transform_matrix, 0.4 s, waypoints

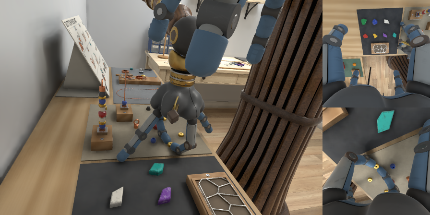R 645 76 0, 0 0 -100, 0 -100 0, 13, tips 0 -16 163, 142 0 161, 0 17 163, -146 0 157. L 752 279 292, 11 -4 -99, 38 -92 8, 195, tips 0 110 179, 110 0 179, 0 -110 179, -110 0 179. Camera 952 411 319, -55 -72 -42, -82 56 12
right matrix: 1.000 -0.004 0.001 0.645 -0.004 -1.000 -0.001 0.076 0.001 0.001 -1.000 0.000; gripper: 0.013; thumb: 0.000 -0.016 0.163; index: 0.142 0.000 0.161; middle: 0.000 0.017 0.163; ring: -0.146 0.000 0.157
left matrix: 0.920 0.376 0.111 0.752 0.383 -0.923 -0.044 0.279 0.086 0.083 -0.993 0.292; gripper: 0.195; thumb: 0.000 0.110 0.179; index: 0.110 0.000 0.179; middle: 0.000 -0.110 0.179; ring: -0.110 0.000 0.179

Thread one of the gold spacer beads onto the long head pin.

right gripper: 0.000; thumb: 0.000 -0.013 0.161; index: 0.134 0.000 0.167; middle: 0.000 0.012 0.160; ring: -0.135 0.000 0.166
left matrix: 0.920 0.376 0.112 0.753 0.383 -0.923 -0.044 0.279 0.086 0.084 -0.993 0.292
